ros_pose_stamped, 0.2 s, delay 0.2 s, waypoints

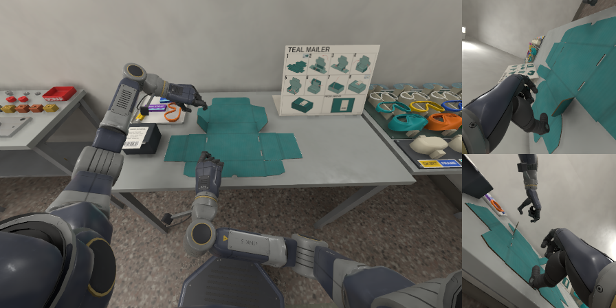R 414 107 58, 75 -12 -65, 65 24 72, 28, tips 16 17 106, 16 76 107, 6 44 75, -10 40 66, -21 39 60. L 656 212 109, 42 -29 -86, 10 96 -28, 33, tips 17 -15 112, 16 -81 115, 6 -43 81, -10 -39 69, -21 -38 61. Base. Head 7 51. Camera 109 10 518, 63 7 -78, 11 -99 0
right_pose: {position: {x: 0.4139, y: 0.1073, z: 0.0581}, orientation: {x: 0.577, y: 0.700, z: 0.211, w: 0.364}}
right_gripper: {position: 0.0278}
right_thumb: {thumb_x: 0.0160, thumb_y: 0.0172, thumb_z: 0.1065}
right_index: {index_x: 0.0163, index_y: 0.0764, index_z: 0.1073}
right_middle: {middle_x: 0.0061, middle_y: 0.0436, middle_z: 0.0748}
right_ring: {ring_x: -0.0097, ring_y: 0.0400, ring_z: 0.0659}
right_little: {little_x: -0.0211, little_y: 0.0391, little_z: 0.0599}
left_pose: {position: {x: 0.6557, y: 0.2124, z: 0.1090}, orientation: {x: 0.016, y: 0.965, z: -0.147, w: 0.218}}
left_gripper: {position: 0.0326}
left_thumb: {thumb_x: 0.0167, thumb_y: -0.0147, thumb_z: 0.1115}
left_index: {index_x: 0.0158, index_y: -0.0812, index_z: 0.1148}
left_middle: {middle_x: 0.0060, middle_y: -0.0433, middle_z: 0.0813}
left_ring: {ring_x: -0.0099, ring_y: -0.0394, ring_z: 0.0687}
left_little: {little_x: -0.0213, little_y: -0.0384, little_z: 0.0607}
base: {forward: 0.0000, left: 0.0000, turn_left: 0.000}
head: {pan: 0.115, tilt: 0.886}

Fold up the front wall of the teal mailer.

right_pose: {position: {x: 0.4138, y: 0.1081, z: 0.0582}, orientation: {x: 0.577, y: 0.701, z: 0.207, w: 0.364}}
right_gripper: {position: 0.0281}
right_thumb: {thumb_x: 0.0161, thumb_y: 0.0167, thumb_z: 0.1060}
right_index: {index_x: 0.0163, index_y: 0.0772, index_z: 0.1076}
right_middle: {middle_x: 0.0061, middle_y: 0.0434, middle_z: 0.0751}
right_ring: {ring_x: -0.0098, ring_y: 0.0401, ring_z: 0.0656}
right_little: {little_x: -0.0206, little_y: 0.0394, little_z: 0.0597}
left_pose: {position: {x: 0.6560, y: 0.2117, z: 0.1099}, orientation: {x: 0.016, y: 0.965, z: -0.147, w: 0.218}}
left_gripper: {position: 0.0960}
left_thumb: {thumb_x: 0.0153, thumb_y: 0.0114, thumb_z: 0.1234}
left_index: {index_x: 0.0208, index_y: -0.1053, index_z: 0.1238}
left_middle: {middle_x: 0.0040, middle_y: -0.1049, middle_z: 0.1252}
left_ring: {ring_x: -0.0124, ring_y: -0.1031, ring_z: 0.1223}
left_little: {little_x: -0.0284, little_y: -0.1002, little_z: 0.1044}
base: {forward: -0.0004, left: -0.0005, turn_left: 0.000}
